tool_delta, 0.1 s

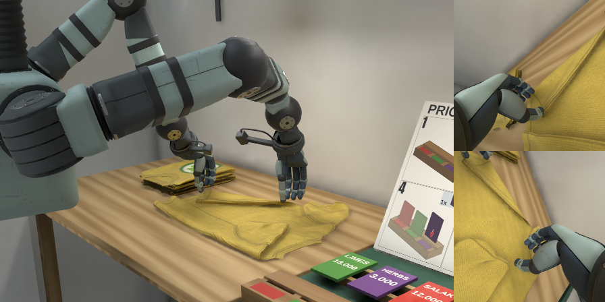R 105 398 1235, -10 99 -14, 37 16 91, 32, tips 12 17 104, 17 61 105, 4 62 105, -11 62 102. L -74 415 1405, 4 100 7, -43 8 -90, 32, tips 13 -17 104, 18 -62 105, 3 -62 105, -11 -63 102. Base. Camera 465, -1 23 97, 100 5 0

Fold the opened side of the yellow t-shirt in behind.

R490520494494496499501t500500500m500501500r500500499 L500500500500500500499t500500500i500499500m500500499 B500500500
